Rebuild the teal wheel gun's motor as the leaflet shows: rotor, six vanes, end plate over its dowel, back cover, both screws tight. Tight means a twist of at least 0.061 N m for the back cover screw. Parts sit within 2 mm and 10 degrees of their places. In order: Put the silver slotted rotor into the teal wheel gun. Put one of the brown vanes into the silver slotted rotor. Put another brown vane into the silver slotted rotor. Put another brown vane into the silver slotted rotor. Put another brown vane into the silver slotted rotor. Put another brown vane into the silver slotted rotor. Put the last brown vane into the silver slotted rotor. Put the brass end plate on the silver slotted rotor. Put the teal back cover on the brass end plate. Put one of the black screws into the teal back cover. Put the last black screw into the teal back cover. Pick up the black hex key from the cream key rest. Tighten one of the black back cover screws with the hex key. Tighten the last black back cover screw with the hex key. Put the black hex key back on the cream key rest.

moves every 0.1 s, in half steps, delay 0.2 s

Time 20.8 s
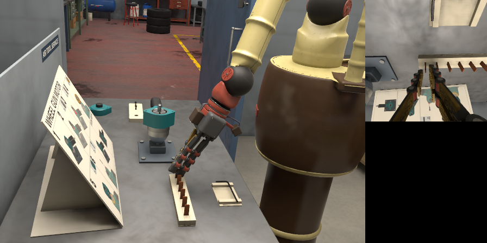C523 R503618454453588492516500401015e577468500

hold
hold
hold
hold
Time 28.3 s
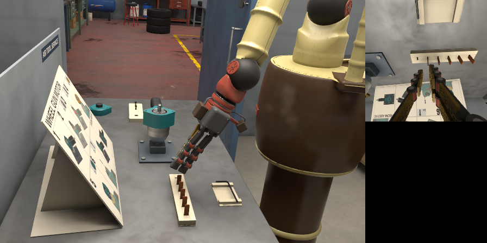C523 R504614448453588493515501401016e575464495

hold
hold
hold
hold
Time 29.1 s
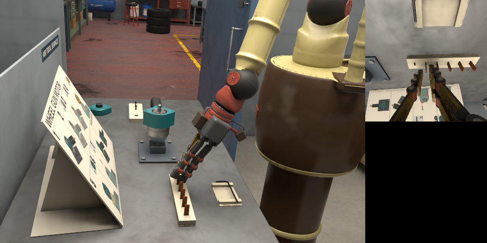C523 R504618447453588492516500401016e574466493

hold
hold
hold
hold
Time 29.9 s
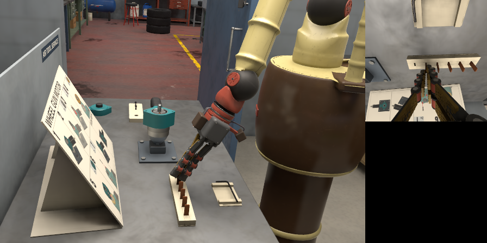C523 R504618447453588493515500401002e574467493

R500436516500504500500
R496424531500510500500
R489420550500518498500
R483424567502524498500
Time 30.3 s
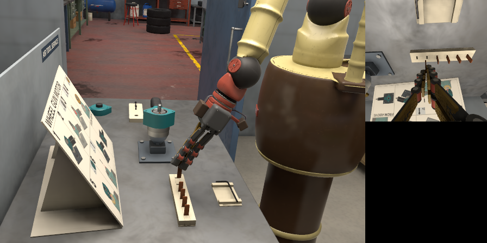C523 R504608449452588493513500401002e576460495

R480428575502526500500
R481430579502528500500
R481432583502528500500
R480438586502528500500
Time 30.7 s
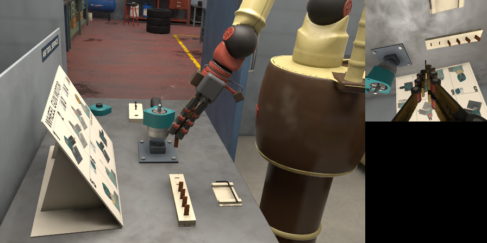C523 R499590465452588502494499400002e578443505

R478448590502528500500
R477456594502528500500
R479466594502528500500
R479476584502524500500
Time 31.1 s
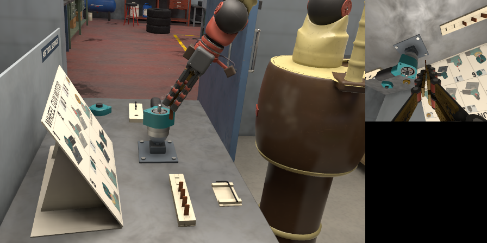C523 R495580481454588510477499403002e579436511

R488500556502514502500e480502505
R496518527502506502500
R501518508
hold
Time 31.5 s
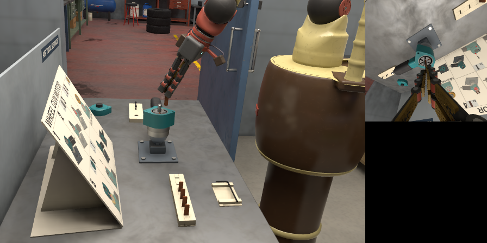C523 R491578496456588517464500407002e578432517

R502496502
hold
hold
hold
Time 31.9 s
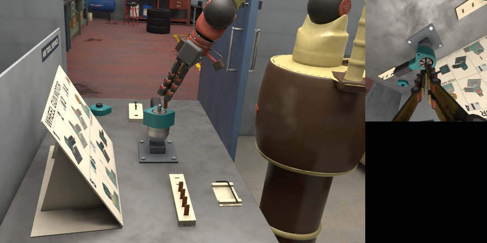C523 R491580496456588518463500407002e577434516

R500500502
R500502502498502500500
R500506502
R500508502
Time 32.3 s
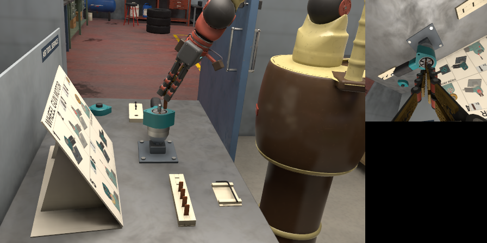C523 R491580496456588518463500407002e577434516

R500508502
R500506502
R502506502
R502508502
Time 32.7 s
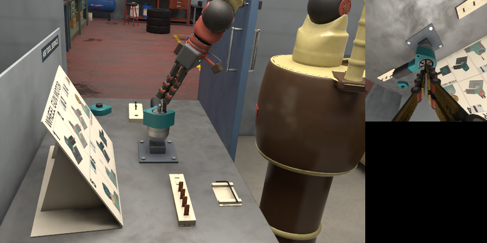C523 R490583496456588517463499407002e576436515

R502510502
R502508502
R502508502
R504508501
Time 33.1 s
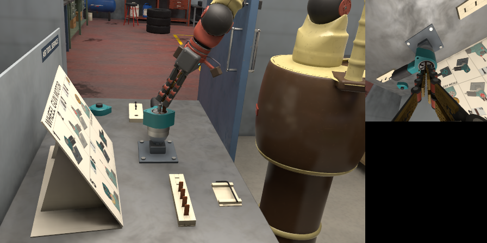C523 R490585496456588517463500407002e575438515

R504506501
hold
hold
hold
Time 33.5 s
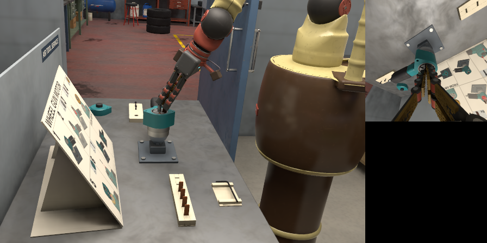C523 R490587496456588517463499407002e574440515

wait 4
R505496503500500500514
R505496503500500500506
R502496502
hold
hold
hold
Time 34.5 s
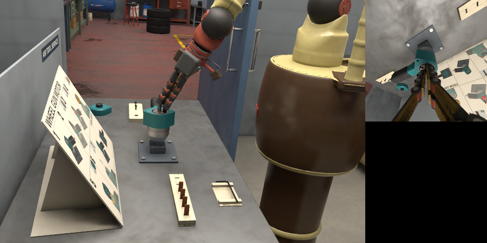C523 R491587496456588517463499407002e574439515

hold
hold
R504486499500500502504
R505468495
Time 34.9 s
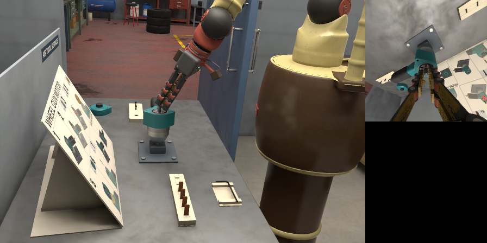C523 R491587496456588517463499407012e574439515

R511474474500494500500
R520506439500484500500
R526536414500476500500
R526546401500472500500
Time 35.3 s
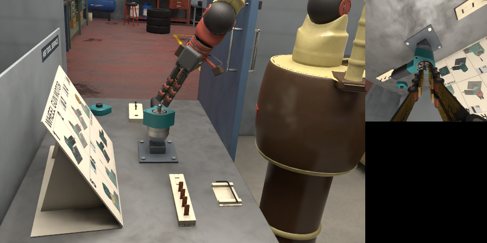C523 R491583493455588516464499407013e577437515

R528546401500472500500
R529546405498472500500e489542453
R529546405498472500500e488538447
R529546405498472500500
